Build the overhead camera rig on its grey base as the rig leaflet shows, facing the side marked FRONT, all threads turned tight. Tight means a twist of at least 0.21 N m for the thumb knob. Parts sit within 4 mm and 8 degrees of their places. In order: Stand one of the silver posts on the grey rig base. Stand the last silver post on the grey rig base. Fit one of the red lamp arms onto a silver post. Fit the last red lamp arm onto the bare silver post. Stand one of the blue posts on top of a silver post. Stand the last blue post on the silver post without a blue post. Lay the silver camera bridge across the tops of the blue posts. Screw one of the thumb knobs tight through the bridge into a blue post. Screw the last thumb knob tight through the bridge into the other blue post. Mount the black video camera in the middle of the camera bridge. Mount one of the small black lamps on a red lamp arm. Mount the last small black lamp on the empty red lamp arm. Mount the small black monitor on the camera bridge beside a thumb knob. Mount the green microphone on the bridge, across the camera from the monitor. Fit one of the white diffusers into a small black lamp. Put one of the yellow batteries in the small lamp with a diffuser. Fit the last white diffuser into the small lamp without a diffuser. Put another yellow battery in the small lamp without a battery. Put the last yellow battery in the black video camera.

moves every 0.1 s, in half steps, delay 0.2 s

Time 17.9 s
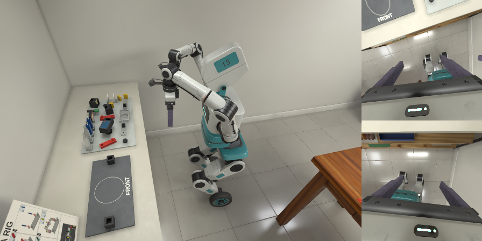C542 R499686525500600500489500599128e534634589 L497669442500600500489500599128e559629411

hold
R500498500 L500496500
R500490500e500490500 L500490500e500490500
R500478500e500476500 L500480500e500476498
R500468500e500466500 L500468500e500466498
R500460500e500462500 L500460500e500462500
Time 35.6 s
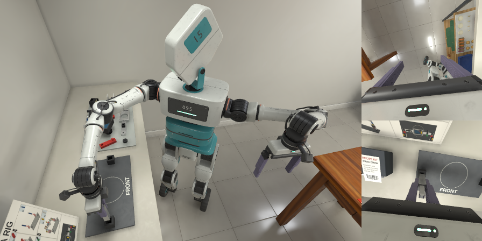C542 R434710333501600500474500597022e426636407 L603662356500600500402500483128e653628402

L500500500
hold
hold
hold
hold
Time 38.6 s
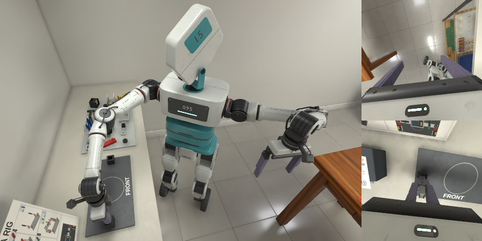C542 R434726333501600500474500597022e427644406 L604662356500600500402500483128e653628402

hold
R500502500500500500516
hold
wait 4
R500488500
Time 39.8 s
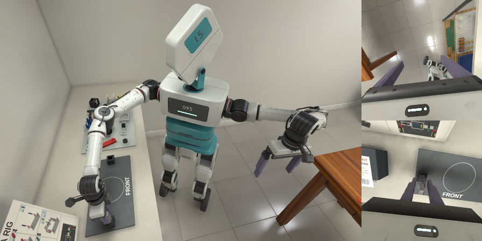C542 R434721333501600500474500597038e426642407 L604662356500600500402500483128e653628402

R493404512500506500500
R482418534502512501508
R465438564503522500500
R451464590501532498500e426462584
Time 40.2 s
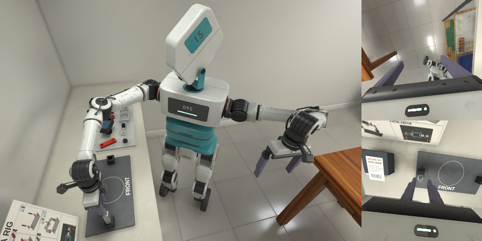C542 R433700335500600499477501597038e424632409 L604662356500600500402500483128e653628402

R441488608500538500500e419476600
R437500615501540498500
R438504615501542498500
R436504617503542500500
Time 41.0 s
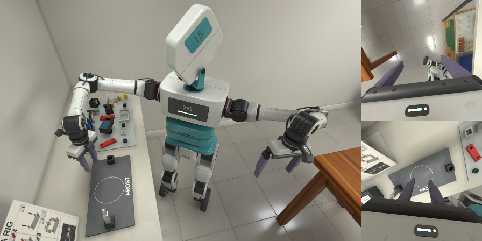C542 R408694381500600499533501594046e396627453 L604662356500600500402500483128e653628402

R436504617503542500500
R435504616503542500500
R435504616503542500500
R436504617503542500500
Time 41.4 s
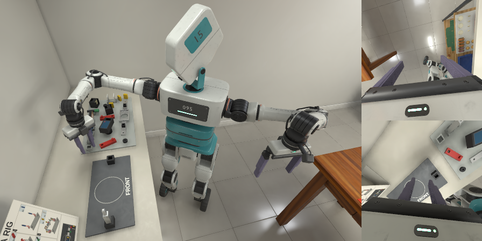C542 R394694407500600499561501579046e393637479 L604662356500600500402500483128e653628402

R435504619502542501500e529564579
R436504617502542501500e532554571
R438506615503542500500e534532565
R439504609504540501500e533510559
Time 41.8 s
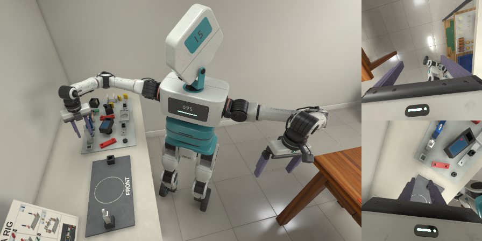C542 R380695432500600498583501556046e398651500 L604662356500600500402500483128e653628402

R447502595504534501500e529490551
R459506572504524501500e522478538
R474512543502514501500e515482526
R487514521502508501500e511486518
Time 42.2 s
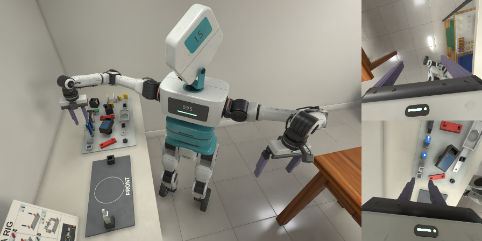C542 R368696454501600499595500531046e405654513 L604662356500600500402500483128e653628402

R494512508e506488509
R499510502e502488504
R500508500e502490504
R500504500e502492504
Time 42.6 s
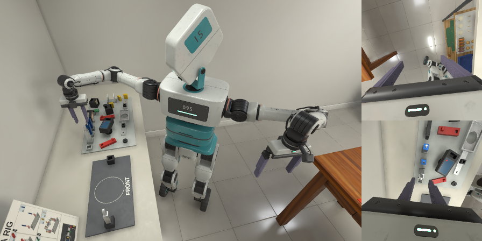C542 R365698458500600500597500526046e407651517 L604662356500600500402500483128e653628402

R500502500e502490504
hold
hold
hold
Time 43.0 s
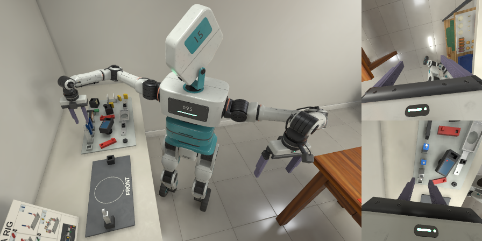C542 R366699458500600500597500526046e408649518 L604662356500600500402500483128e653628402

R499520502
R499540502
R500552500
R500560500499500502500
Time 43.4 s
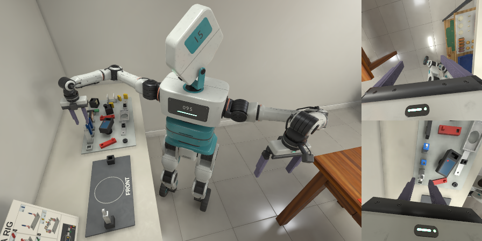C542 R365702459500600500597500526046e408648518 L604662356500600500402500483128e653628402

R500562500
R500562500e503508502
R500558500
R500550500
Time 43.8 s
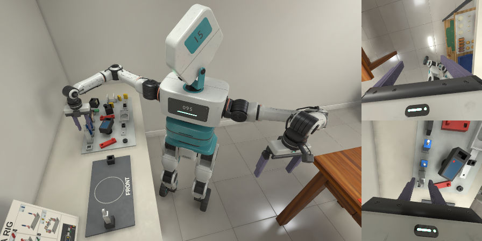C542 R365716459500600500597500526046e409648520 L604662356500600500402500483128e653628402

R500540500
R500530500
R500516500
hold
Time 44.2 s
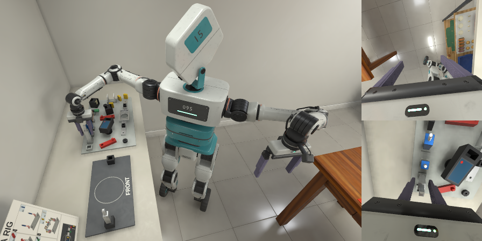C542 R365726459500600500597500526046e409649519 L604662356500600500402500483128e653628402

hold
R500498500500500500460
R500500500500500500460
R500500500500500500460
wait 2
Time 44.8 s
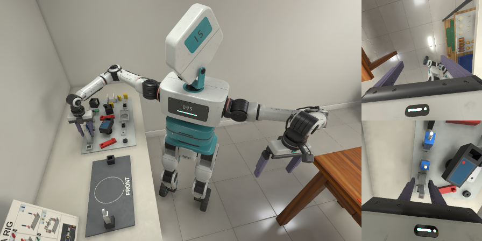C542 R365727459500600500597500526046e409649519 L604662356500600500402500483128e653628402

R500500500500500500477
hold
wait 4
R498474499
R498444499
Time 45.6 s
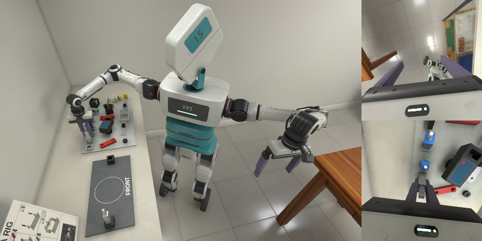C542 R365727459500600500597500526022e409648519 L604662356500600500402500483128e653628402

R502414501e504502505
R502398501e500506500
R502412501
R501442498
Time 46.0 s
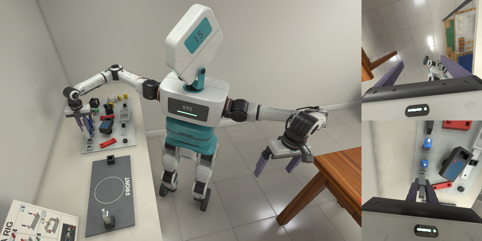C542 R365713459499600500597501526022e409648520 L604662356500600500402500483128e653628402

R500472500
hold
hold
hold
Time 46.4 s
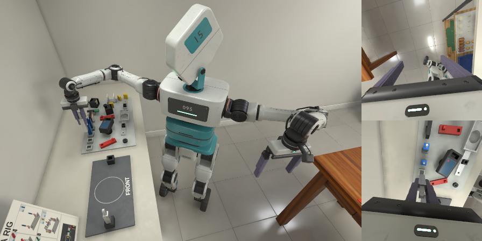C542 R365702459500600500597500526022e409648519 L604662356500600500402500483128e653628402

B496500504
B484500516
B470499530
R503496502 L504498508 B464499536
B469499530
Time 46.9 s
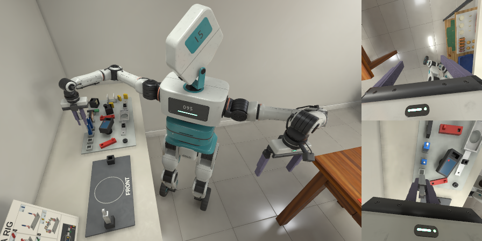C542 R366702457500600500596500528022e408648519 L606662359500600501402500481128e655628407

B484500515
R497502497 L497502492
hold
hold
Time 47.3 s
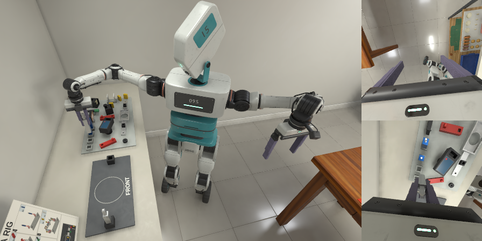C542 R371702456499600500593501536022e407648520 L619662380500600499404500472128e663629430

hold
hold
hold
R505482494
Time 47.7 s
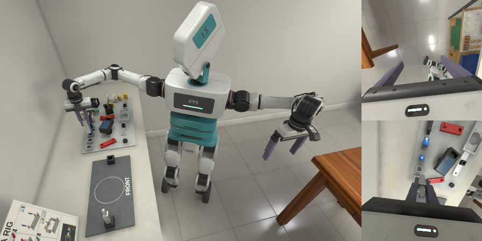C542 R371702456500600500593500536022e408648520 L619662378500600500404500473128e663628429

R516468485500502500500e494490492
R542478463501504499500e488482484
R568498440501504499500e485488475
R584508422500506500500e480496463
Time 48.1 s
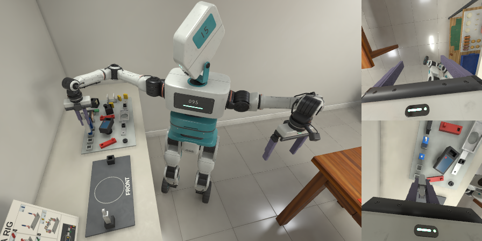C542 R372698454499600500594501535022e407647519 L619662378500600500404500473128e663628429

R594510415499508499500
R598510413499508499500
R596512415499506499500
R584518422499506499500
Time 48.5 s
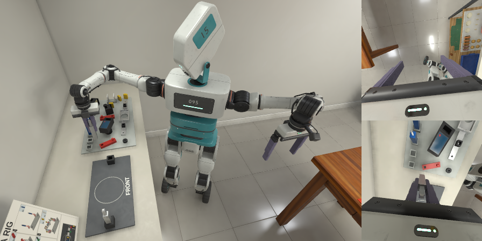C542 R390699438499600500595500531022e402645511 L619662378500600500404500473128e663628429

R566526439499506499500
R539534466
R515534487
R503526497
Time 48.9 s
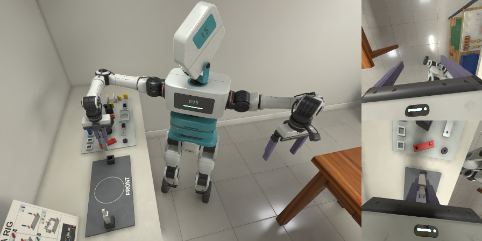C542 R408704422499600500597500526022e397645495 L619662378500600500404500473128e663628429

R500516500
R500508500
R500504500
hold
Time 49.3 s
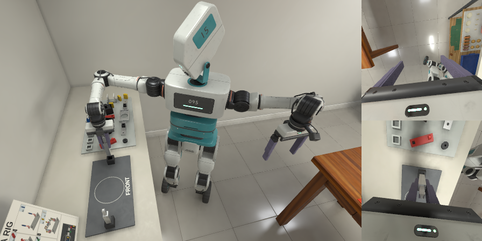C542 R411710420500600500597500526022e397645494 L619662378500600500404500473128e663628429

hold
R500500500
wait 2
R500514500
R499526499
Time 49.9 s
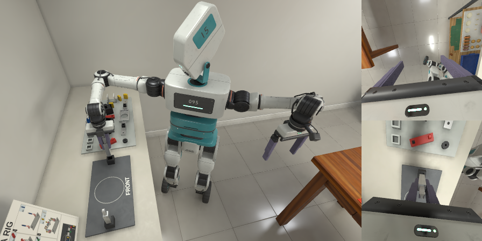C542 R411710420500600500597500526022e397645494 L619662378500600500404500473128e663628429

R499524499
R500516500
R500514500
R500514500
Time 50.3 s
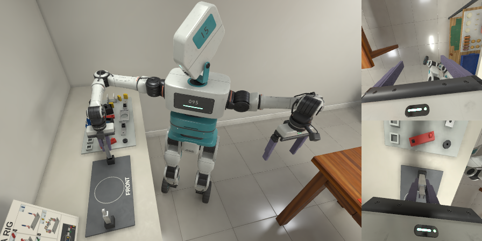C542 R410715420500600500597500526022e397645494 L619662378500600500404500473128e663628429

R500514500
R500512500
hold
hold
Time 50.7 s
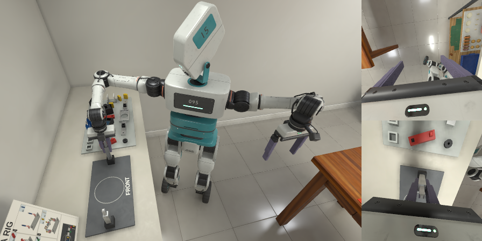C542 R410718420500600500597500526022e397645494 L619662378500600500404500473128e663628429

hold
R500512500
R500524500
R500528500
R500526500
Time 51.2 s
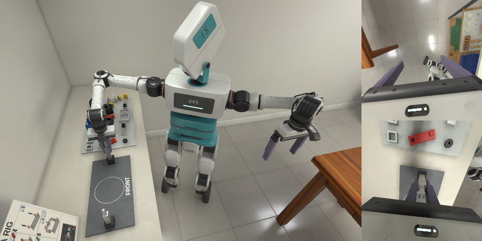C542 R410720420500600500597500526022e397645494 L619662378500600500404500473128e663628429

R500520500
R500514500
R500508500
hold
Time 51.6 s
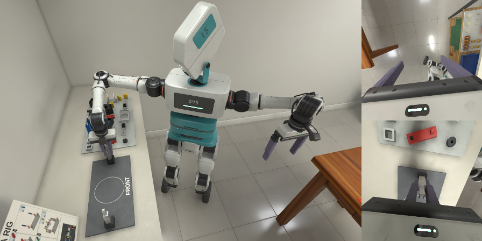C542 R410725420500600500597500526022e397646493 L619662378500600500404500473128e663628429

hold
R500504500500500500516
hold
hold
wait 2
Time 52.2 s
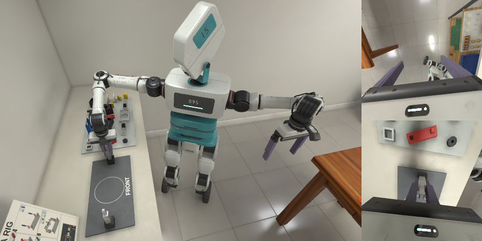C542 R410726420500600500597500526022e397646493 L619662378500600500404500473128e663628429

hold
R501496501
R500478500
R500456500
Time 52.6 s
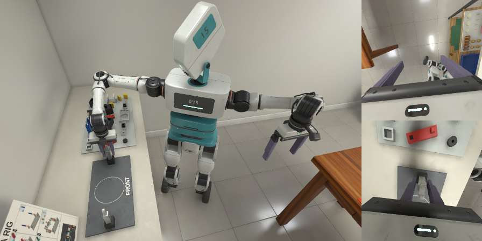C542 R410726420500600500597500526038e397646493 L619662378500600500404500473128e663628429

R500432500500502500500
R499418504501504499500
R492418515501514499500
R483432528500530500514
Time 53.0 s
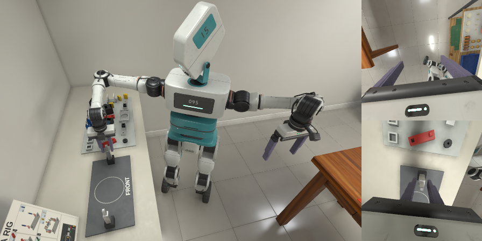C542 R410715420500600500597500525038e397645494 L619662378500600500404500473128e663628429

R474462547500550500500e512502546 Le500498500
R465492565501568499500
R457514577501580499500
R456522584503586500500
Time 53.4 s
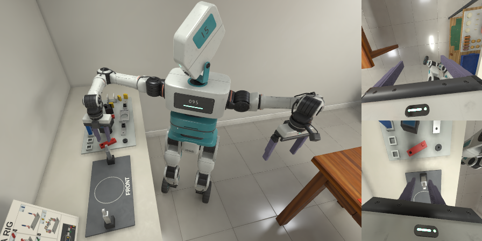C542 R406703428500600499600500495051e399645501 L619662378500600500404500473128e663628429

R457522580501582501500e536502576
R461524573501574501500e537504563
R470534554500556500500
R482540535500536500500
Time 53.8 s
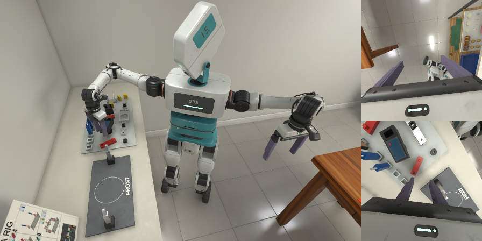C542 R396707446500600500578500437052e406645518 L619662378500600500404500473128e663628429

R491536516501518501500
R496528507
R499520501500500500500
R500512500
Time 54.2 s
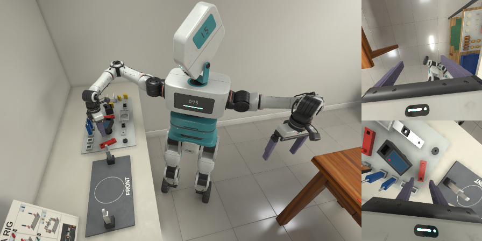C542 R393715452500600500560500420052e411644525 L619662378500600500404500473128e663628429

R500506500
R500504500
hold
hold
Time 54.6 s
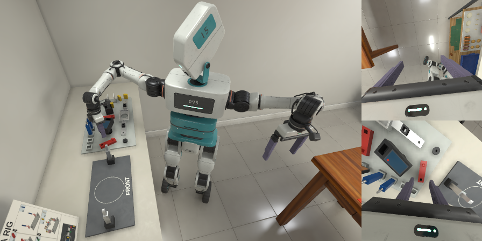C542 R393718453500600500560500420052e411644525 L619662378500600500404500473128e663628429

hold
R499518499
R500536497
R499548499e494506495
R500554500500502500500
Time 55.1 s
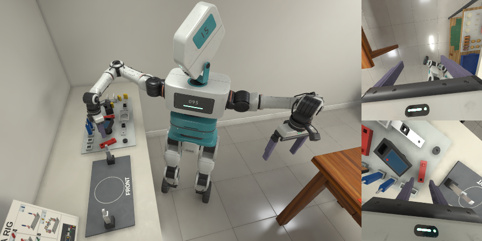C542 R393719453500600500560500420052e411644525 L619662378500600500404500473128e663628429

R500556500
R500556500
R500552500
R500546500
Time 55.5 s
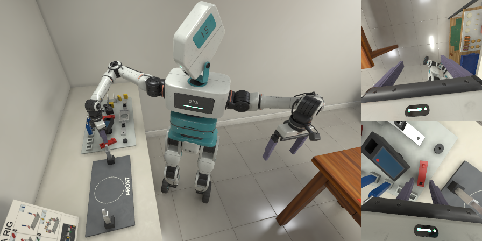C542 R392731452500600500560500420052e409644523 L619662378500600500404500473128e663628429

R500536500
R500526500
R501514501
hold
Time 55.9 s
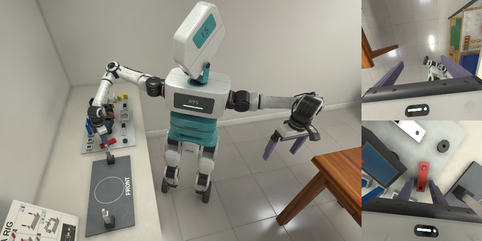C542 R392741452501600500560500420052e407644519 L619662378500600500404500473128e663628429

R500500500
R500500500500500500460
R500500500500500500460
R500500500500500500460
hold
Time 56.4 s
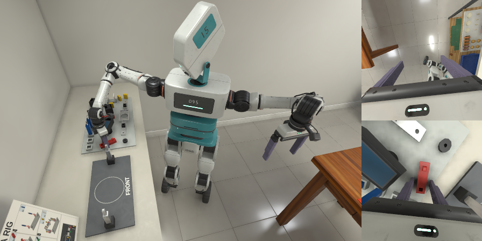C542 R393743452500600500560500420052e407644519 L619662378500600500404500473128e663628429

R500500500500500500460
R500500500500500500470
hold
hold
